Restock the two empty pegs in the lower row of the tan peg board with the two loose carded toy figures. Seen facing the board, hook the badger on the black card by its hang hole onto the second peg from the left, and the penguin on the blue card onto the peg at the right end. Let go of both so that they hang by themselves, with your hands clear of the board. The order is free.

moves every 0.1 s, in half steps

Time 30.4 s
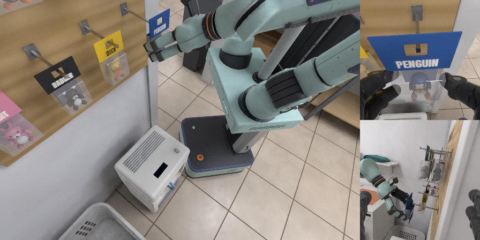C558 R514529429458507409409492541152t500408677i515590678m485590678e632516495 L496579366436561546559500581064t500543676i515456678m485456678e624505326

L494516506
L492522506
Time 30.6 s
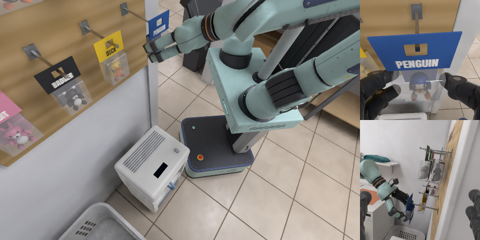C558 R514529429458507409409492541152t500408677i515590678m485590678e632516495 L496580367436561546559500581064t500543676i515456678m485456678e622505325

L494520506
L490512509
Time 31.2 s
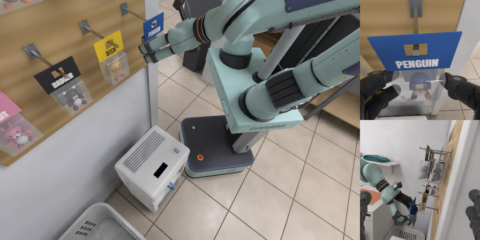C558 R514529429458507409409492541152t500408677i515590678m485590678e632516495 L492583370436562546559500581064t500543676i515456678m485456678e616505322

L477502517
L479504516
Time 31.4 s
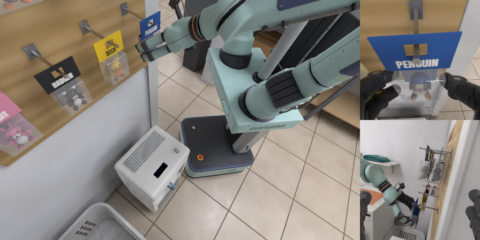C558 R514529429458507409409492541152t500408677i515590678m485590678e632516495 L489584372436562546559500581064t500543676i515456678m485456678e613505321

L483506513
L488508509
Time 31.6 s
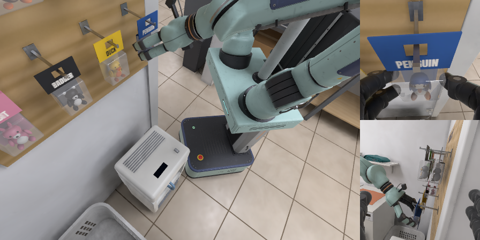C558 R514529429458507409409492541152t500408677i515590678m485590678e632516495 L488584373436562546559500581064t500543676i515456678m485456678e610505321

L494506504
L497504501
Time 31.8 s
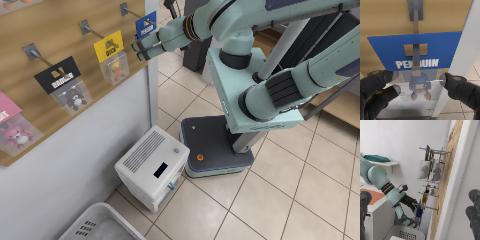C558 R514529429458507409409492541152t500408677i515590678m485590678e632516495 L486585374436561546559500581064t500543676i515456678m485456678e609505320

hold
hold
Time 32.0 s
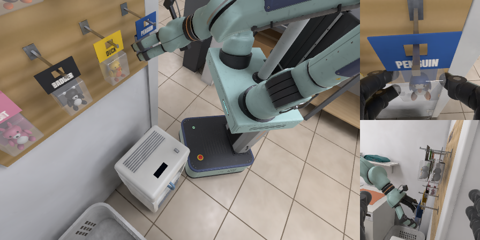C558 R514529429458507409409492541152t500408677i515590678m485590678e632516495 L486585374436561546559500581064t500543676i515456678m485456678e608505320

hold
Lt500489498i500508499m500508499
Lt500499500i500501500m500501500
Lt500501500i500499500m500499500
hold
Lt500501500i500499500m500499500
Li500499500m500499500
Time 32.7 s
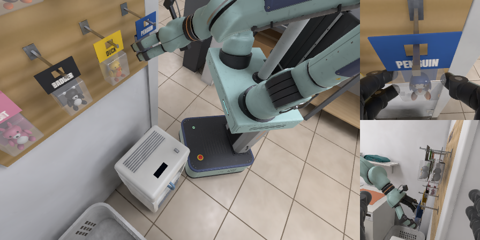C558 R514529429458507409409492541152t500408677i515590678m485590678e632516495 L486585374436561546559500581069t500546676i515454678m485454678e608505320

Lt500504500i500495500m500495500
Lt500505500i500496500m500496500
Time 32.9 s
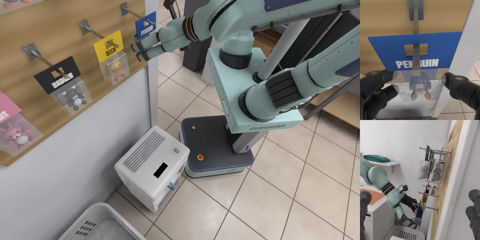C558 R514529429458507409409492541152t500408677i515590678m485590678e632516495 L486585374436561546559500581073t500548676i515452678m485452678e608505320

Li500498500
Lt500502500m500500499
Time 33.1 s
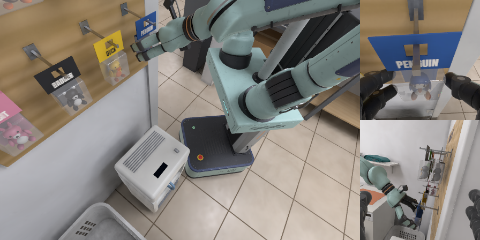C558 R514529429458507409409492541152t500408677i515590678m485590678e632516495 L486585374436561546559500581077t500550676i515451678m485451678e608505320

L508500494t500503500i500497500m500498500
L522500485t500506500i500494500m500494500
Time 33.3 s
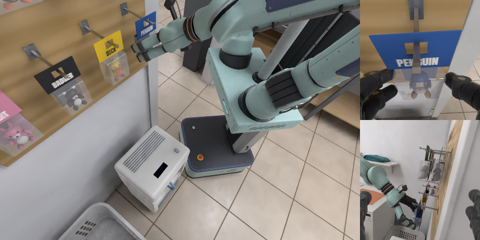C558 R514529429458507409409492541152t500408677i515590678m485590678e632516495 L487585373436561546559500581079t500552676i515450678m485450678e609505320

L542500470t500509500i500491500m500491500
L559500459t500511500i500489500m500489500
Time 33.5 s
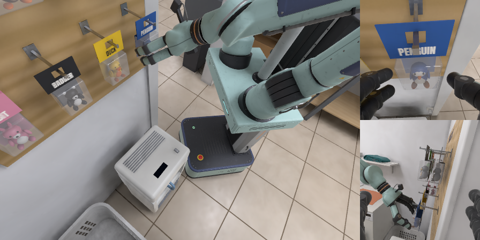C558 R514529429458507409409492541152t500408677i515590678m485590678e632516495 L492585370436561546558500581090t500557676i515444678m485444678e614505322

L571498449t500511500i500489500m500489500
L578492441t500508500i500492500m500492500e594506542
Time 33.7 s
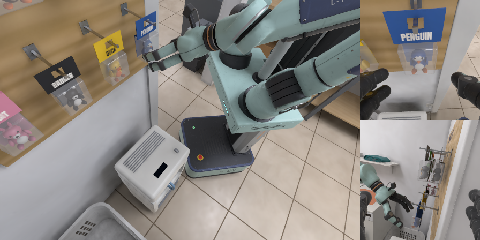C558 R514529429458507409409492541152t500408677i515590678m485590678e632516495 L500585364436561546558500581104t500564677i515438678m485438678e623505324

L583488438
L583486438
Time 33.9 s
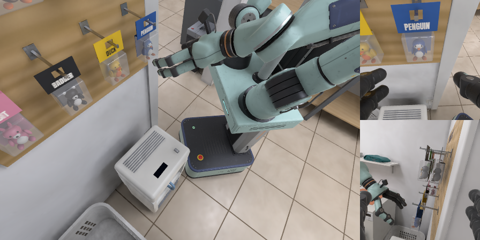C558 R514529429458507409409492541152t500408677i515590678m485590678e631516495 L509583358435561546558500581109t500567677i515435678m485435678e633506329

L574488446
L558490457
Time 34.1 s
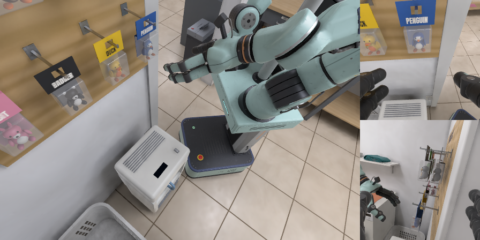C558 R514529429458507409409492541152t500408677i515590678m485590678e631516495 L516582352435561546558501581109t500567677i515435678m485435678e642508334

L537496473
hold
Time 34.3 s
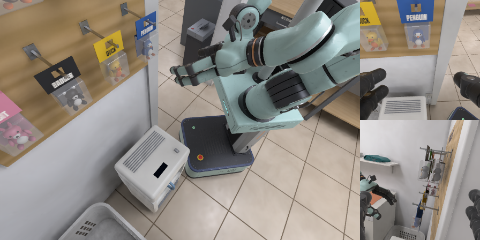C558 R514529429458507409409492541152t500408677i515590678m485590678e632516495 L520581350435561546558500581109t500567677i515435678m485435678e646510336

L503500497
hold
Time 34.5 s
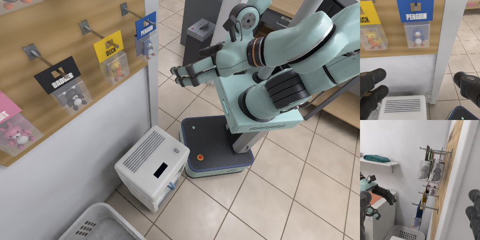C558 R514529429458507409409492541152t500408677i515590678m485590678e632516495 L520581350436561546559500581109t500567677i515435678m485435678e646510336

hold
hold
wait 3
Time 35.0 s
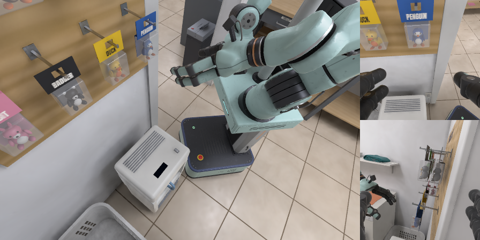C558 R514529429458507409409492541152t500408677i515590678m485590678e632516495 L520581350436561546559500581109t500567677i515435678m485435678e646510336

hold
hold
hold
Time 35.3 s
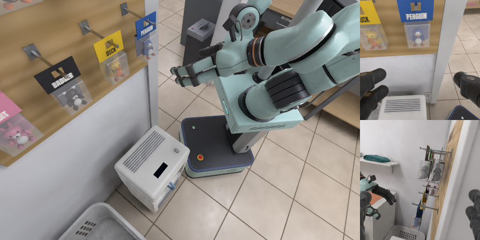C558 R514529429458507409409492541152t500408677i515590678m485590678e632516495 L520581350436561546559500581109t500567677i515435678m485435678e646510336

hold
hold
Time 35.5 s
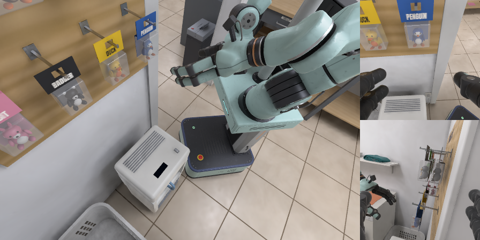C558 R514529429458507409409492541152t500408677i515590678m485590678e632516495 L520581350436561546559500581109t500567677i515435678m485435678e646510336

hold
hold
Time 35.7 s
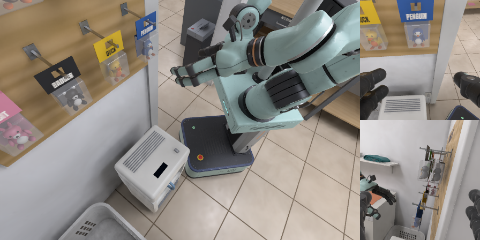C558 R514529429458507409409492541152t500408677i515590678m485590678e632516495 L520581350436561546559500581109t500567677i515435678m485435678e646510336

done
